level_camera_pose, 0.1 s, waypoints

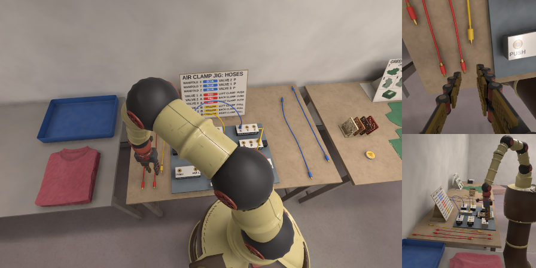R -243 958 353, 1 99 -11, 100 -2 -4, 29. Base. Camera 1108, 0 86 51, 100 0 0
R439739338501599489600498496029 B500500500

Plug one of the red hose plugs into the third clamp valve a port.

R420751330502599486600499506029
